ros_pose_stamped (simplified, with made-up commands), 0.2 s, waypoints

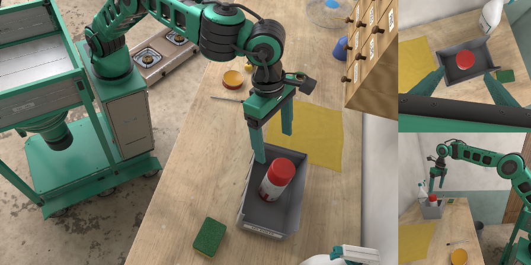R 478 -818 244, 11 -34 -93, -95 -32 0, 102. Camera 113 -1061 880, 28 47 -84, 88 -46 4
pose: {position: {x: 0.4783, y: -0.8179, z: 0.2438}, orientation: {x: 0.798, y: -0.574, z: 0.148, w: 0.107}}
gripper: {position: 0.1019}

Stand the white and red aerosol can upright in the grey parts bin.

pose: {position: {x: 0.4707, y: -0.7943, z: 0.2691}, orientation: {x: 0.799, y: -0.574, z: 0.144, w: 0.104}}
